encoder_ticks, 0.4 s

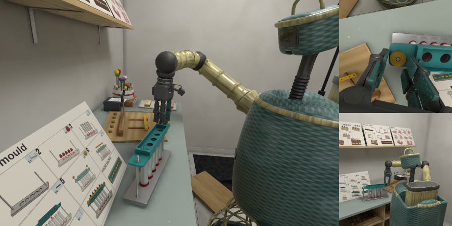R joints 117 27 90 117 117 89 -82, 530 56 179, 1 1 -100, 14 99 1, 36. Torso joints 407. Base. Camera 282 745 474, 28 -89 -35, -94 -33 8
3385,2356,3069,3382,3378,3064,1117,36,407,0,0,2048

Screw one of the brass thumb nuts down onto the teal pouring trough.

3378,2354,3074,3382,3375,3068,1068,25,407,0,0,2048
